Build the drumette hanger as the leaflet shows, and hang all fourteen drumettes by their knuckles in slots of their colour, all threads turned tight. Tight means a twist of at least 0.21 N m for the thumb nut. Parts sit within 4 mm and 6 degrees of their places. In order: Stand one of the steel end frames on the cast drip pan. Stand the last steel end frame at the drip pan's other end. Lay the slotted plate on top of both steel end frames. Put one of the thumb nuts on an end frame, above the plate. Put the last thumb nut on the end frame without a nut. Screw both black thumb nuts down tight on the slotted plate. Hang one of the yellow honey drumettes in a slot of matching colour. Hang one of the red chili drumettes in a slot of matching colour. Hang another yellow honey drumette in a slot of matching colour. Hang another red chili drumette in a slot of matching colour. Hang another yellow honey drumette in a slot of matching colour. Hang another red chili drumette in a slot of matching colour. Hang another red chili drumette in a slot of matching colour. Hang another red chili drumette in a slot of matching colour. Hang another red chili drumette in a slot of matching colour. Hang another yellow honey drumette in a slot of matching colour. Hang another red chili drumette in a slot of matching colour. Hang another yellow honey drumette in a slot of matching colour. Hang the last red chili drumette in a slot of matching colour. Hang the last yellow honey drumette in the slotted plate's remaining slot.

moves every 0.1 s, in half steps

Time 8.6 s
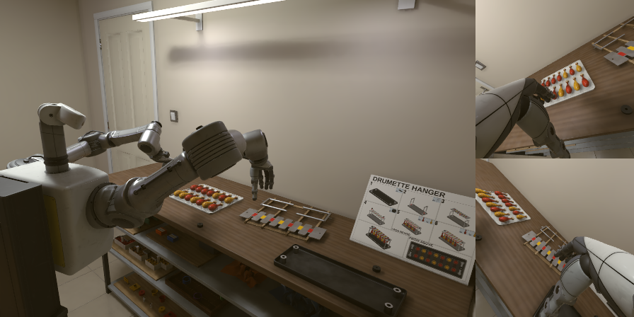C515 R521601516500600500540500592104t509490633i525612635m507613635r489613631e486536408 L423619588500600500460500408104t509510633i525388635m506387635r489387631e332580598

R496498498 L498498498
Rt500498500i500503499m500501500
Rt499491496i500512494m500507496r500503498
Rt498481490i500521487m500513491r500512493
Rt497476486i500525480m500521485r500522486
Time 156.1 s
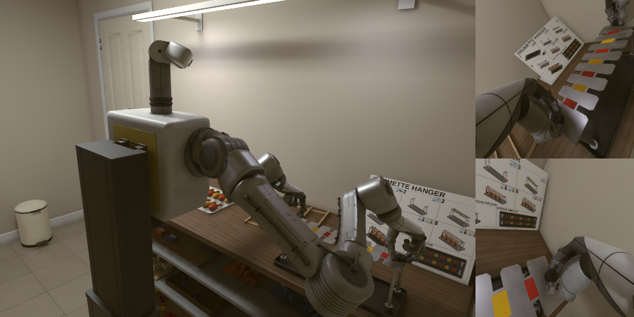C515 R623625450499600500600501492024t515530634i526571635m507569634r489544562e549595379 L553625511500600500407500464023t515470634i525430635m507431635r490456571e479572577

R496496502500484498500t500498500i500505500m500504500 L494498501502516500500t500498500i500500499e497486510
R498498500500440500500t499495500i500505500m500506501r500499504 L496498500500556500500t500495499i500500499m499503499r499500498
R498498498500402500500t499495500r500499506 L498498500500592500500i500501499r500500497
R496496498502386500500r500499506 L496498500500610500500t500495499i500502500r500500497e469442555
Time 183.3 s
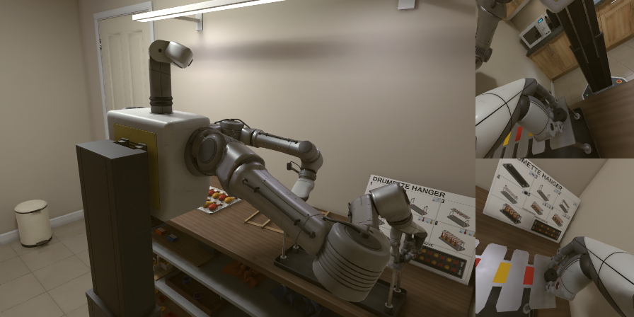C515 R623625449500600500591500541022t515530634i527571636m506566635r489546560e547572366 L555625510500600500547500588016t516467633i525427637m506442632r489453560e492556563

Rt499492499i499508498m501513500r500499506 Lt498509500i500493498m501480502r500502506
Rt499495500i499505499m501510501r500499506 Lt499507501i500496499m501478503r500503507
Rt500499500i499502500m501504501r500499506 Li501500500m500490502r500502507
Ri499499501r500499505 Li500502500m500500501
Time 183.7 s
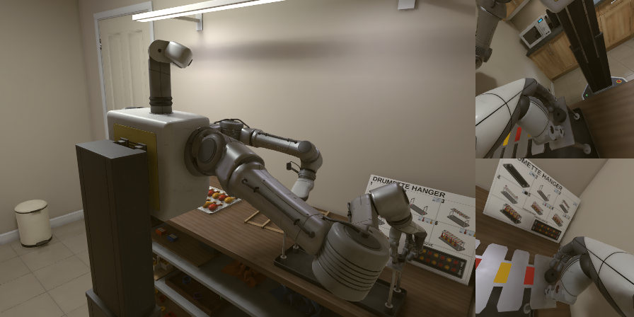C515 R622625450500600500591500541037t514524634i526578635m507577635r489545567e547572366 L555625510500600500547500588038t514475634i525421635m507420635r489456568e492556563

Rt500501500r500499504 Li500502500r500500503
Ri500499500
Li500501500r500500501
hold
hold
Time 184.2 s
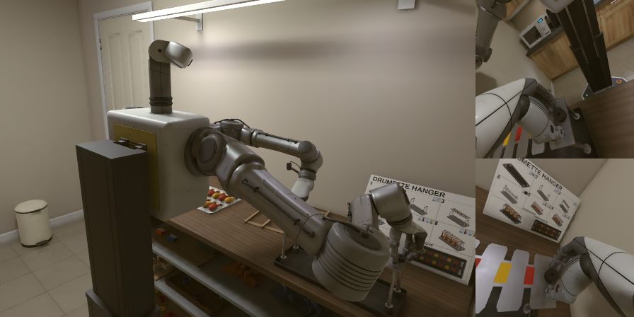C515 R622625450500600500591500541035t514525634i526576635m507576635r489544571e547572366 L555625510500600500547500588035t514475635i525424635m507424635r489456571e492556563

R498498500500476500500 Lt501496500i500503500m500503500
R498498502500450500500t500501500i500498500m500498500 Lt501492500i500506500m500507500
R498498502500434500500t501504500i500495500m500494500 Lt502490500i500509500m500510500
R498496500502436500500t501508500i500491500m500491500 Lt501495500i500511500m500511500
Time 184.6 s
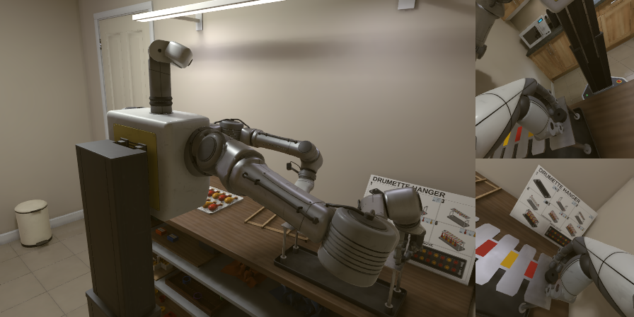C515 R623625450500600499571501570029t515527634i526573635m507573636r489544571e549564365 L555625510500600500547500588021t516467635i526429636m507432635r489456571e492556563

R498496500502460500500t502510501i500490500m500490500 Lt501495500i500499500m500505500
R496496500502484500500t502510501i500495500m500494500 Lt500498499i499503499m500500499
Rt500499500 Lt501486496i498509497m500503498r500500499
Rt501511496i499493498m499495498r500500499 Lt502477492i498516496m499509496r500500497
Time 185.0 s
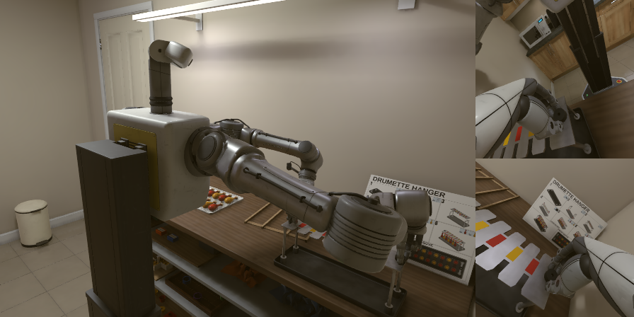C515 R623625450500600500562500578020t515531635i526569636m507567636r489544571e550558365 L555625510500600500547500588016t516465634i526429636m507437634r489456571e492556563

R496498500t502522491i498487495m499490494r500500497 Lt502478492i498516495m499509496
R496498500500504500500t503530488i497483494m499486493 Lt501483494i498514496m500504498r500500497
R496496500500528500500t503530488r500500497 Lt501481493i498516495r500500497
R494496501500552500500t503531488i497483494r500500497 Lt502478491i497518494r500500497
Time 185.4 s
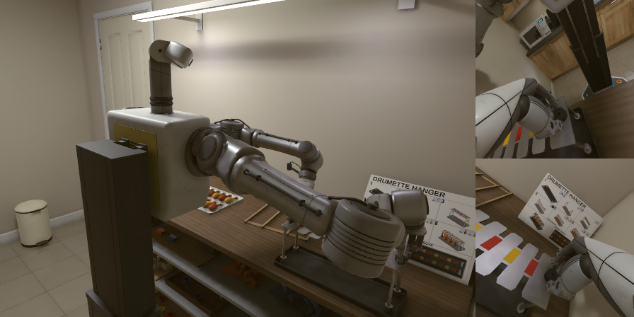C515 R623625450499600500572501570017t516533634i526567636m507565635r489544567e549560364 L555625510500600500547500588012t516463634i526429636m507442632r489456566e492556563

R494496501500566498500t503530488m499487494r500500497 Lt502475490i497519493m500502499r500500497
R494496503500566498500t503530488r500500497 Lt502472488i497521492m499503498r500499497
R494494505500544498500t503530488m500491496r500501497 Lt502473489i497521493r500499497
Rt503530488i495482493m500493497r500501497 Lt502471488i497522493m500504499r500499497
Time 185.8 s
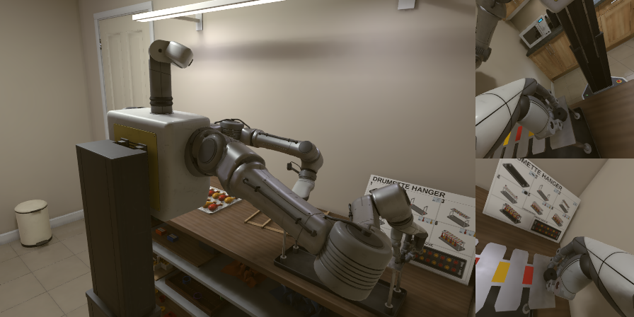C515 R623625449500600500591500541015t516533634i528568636m506561633r489545563e548571366 L555625510500600500547500588010t516463634i526429636m506444630r489455563e492556563

Rt503530488r500501497 Lt502472488i497521493m500505498r500499498
Rt503530488 Lt502472488i496522492r500499498
R496496500500500500500t503530488r500501498 L494498501t502473489i496522493m500502499r500499499
Rt503530488i494481493r499502499 Lt502473489m500499501r500499499
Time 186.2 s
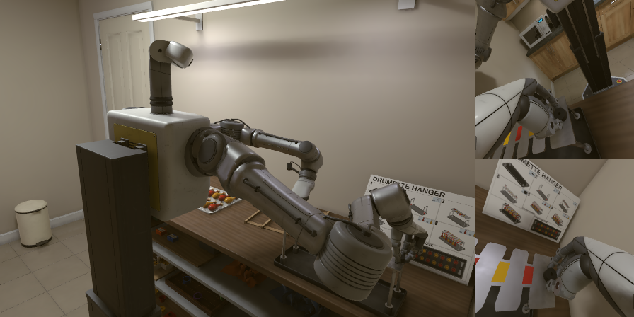C515 R623625449500600500591500542015t516534634i528568636m506561633r489546560e548571366 L555625510500600500547500588008t516462634i526429636m506448629r489454560e492556563

Rt503530488 Lt502473488i497523492
Rt503530488 L494498501t502473489i496523492
R496496500500500500500t503530488 L496498500t502473489
Rt503530488m500494498 Lt502474489m500501499
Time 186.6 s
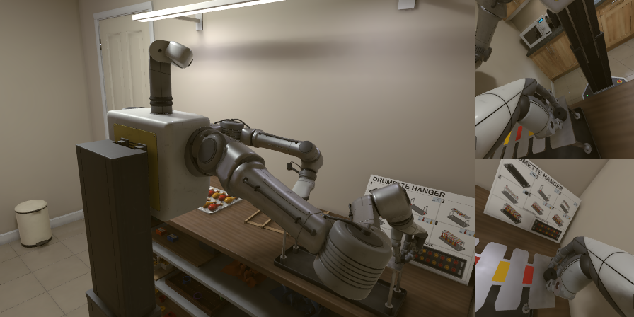C515 R623625449500600500590500543015t516534634i527568636m506561634r488547560e548571366 L555625510500600500547501588008t517462634i527428636m506447630r489454560e492556563

Rt503530488 Lt502474489
Rt503530488 Lt502474489i496523492
R496496500500500500500t503530488i495479492 L496498500500500500500t502474489
Rt503530488 Lt502474489
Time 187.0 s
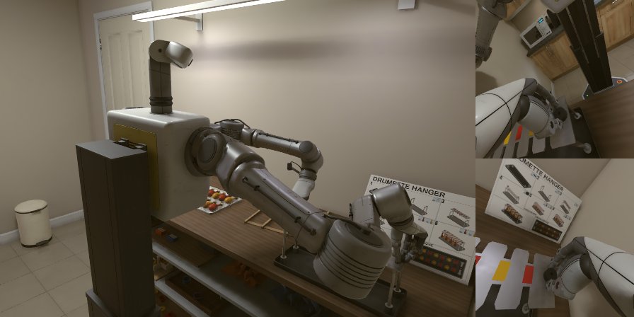C515 R623625449500600500590500544015t516534634i527569636m506561634r488547560e548570365 L555625510499600499547501588007t517462634i527428636m506448629r489454560e492556563

Rt503530487 Lt501474490m500500501
Rt503530487 Lt501474490
Rt503530488 Lt501475489
Rt501517495i497488497m500497499 Lt501485495i498513497
Rt500501500i500499500m500499500 Lt500499500i500501500
Rt500499500i500501500m500501500 Lt500501500i500499500
R496498500 Lm500499500
Rt500500499i499501499m500501499 Lt500500499i500500499m500498499
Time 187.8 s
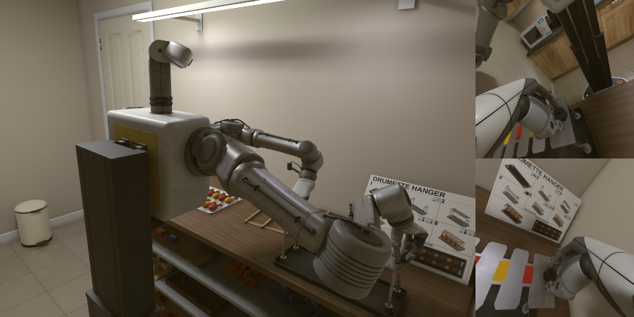C515 R623625449500600500590500543019t515531634i528571636m506562634r488547560e548570365 L555625510499600500547501588011t516464634i527426637m506448630r489454560e492556563

Rt500500499m500501500 Li500499500m500497500
Rt499496499i500504499m500505500 Lt499504499i500496499m500495500
Rt499492500i499507500m500513501r500498505 Lt499509500i499494499m500486504r500502505
Rm501516501r501497507 Lt498511501i499493499m501482505
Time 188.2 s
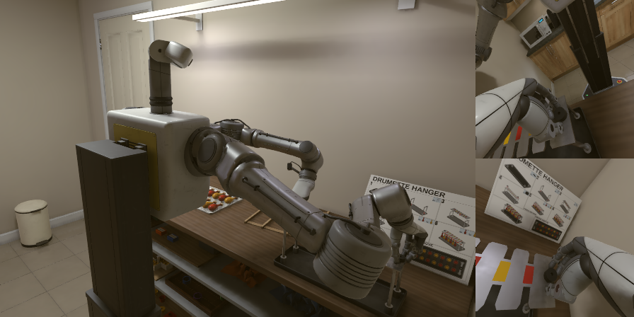C515 R623625449500600500590500543031t515526633i527576636m506571635r489546563e548571366 L555625510499600500547501588024t515470633i526422636m506438631r489455563e492556563

Rt499497501i499502500m501510501r501497507 Lt499507501i499498500m501483505r500501506
Rm500502501r500499506 Li500502500r500501506
Li500504500r500501506
Rt500501500r500500503 Li500503500m500498500
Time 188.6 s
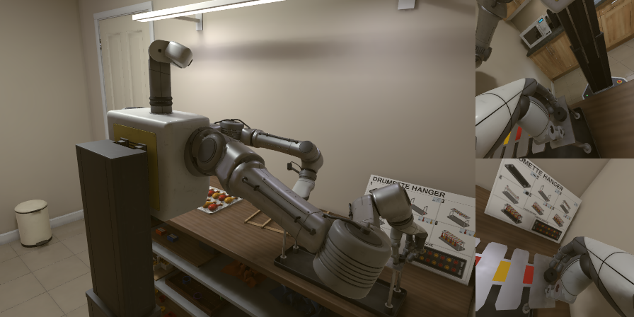C515 R623625449500600500590500543036t514525634i526577635m507577636r489544570e548571366 L555625510499600500547501588035t514475634i526422636m507425635r489457570e492556563

Lm500499500
hold
hold
R497496506500504500500 L478496502502500498500
R495496512502500500500 L462494505504494498500
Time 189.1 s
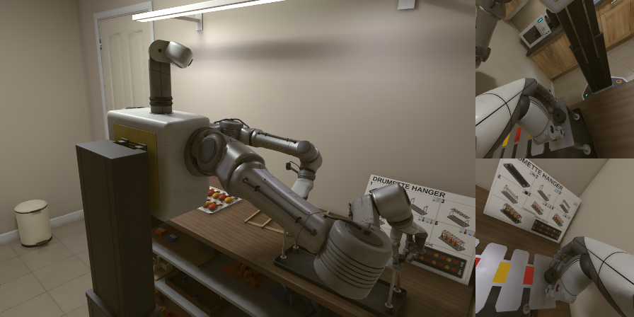C515 R623625450499600500591501542035t514525634i526577635m506576636r489544571e548571366 L553625510500600501547499588035t514475634i526424636m507424635r489457571e491556564

R493496513502460500500 L467496507502456498500
R493496507500416500500 L484498503500414498500e449482583
R496496500500402498500 L492498501498402498500e453466575
R500496498502408498500e536406519 L496496500498408498500
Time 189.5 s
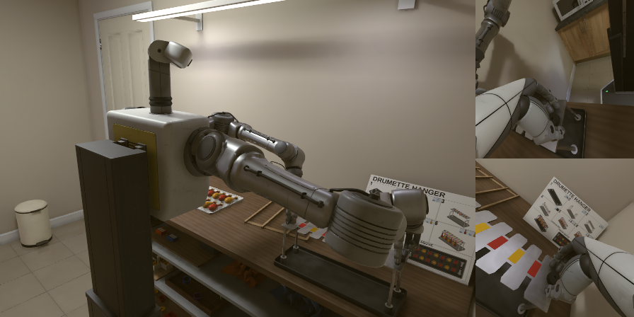C515 R622625451500600499563501578035t514525634i526577635m506576636r489544571e551556365 L550625511500600502502498600035t514475634i526424636m507424635r489457571e482551580

R502494498502426500500 L498498498498426498500
R500494500502458500500i500499500 L498498496498458498500
hold
hold
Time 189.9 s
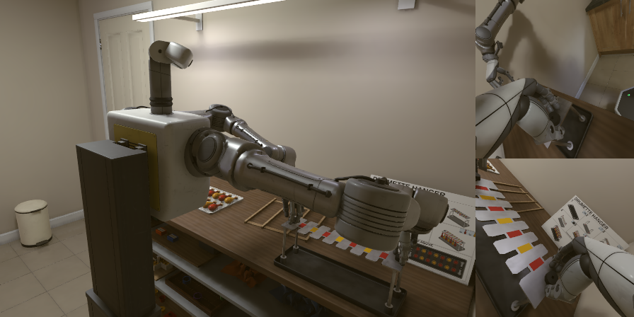C515 R623625451500600500533500594035t514525634i526576635m506576636r489544571e555551368 L550625511500600502468499595035t514475634i526424636m507424635r489457571e478544585

hold
hold
R496498496 L508498499498500500500
R495498492 L516500499496500500500
